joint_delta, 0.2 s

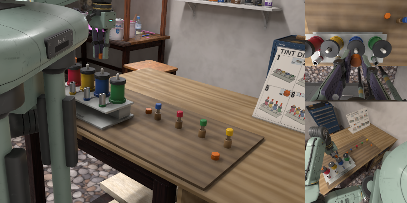R joints -42 119 56 102 -128 -113 -42, 573 -125 233, 0 0 -100, -57 -82 0, 22. Torso joints 597. Base. Camera -534 -393 498, 93 6 -36, 9 -99 6

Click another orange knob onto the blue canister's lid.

R496483508527510515492490 B500500500
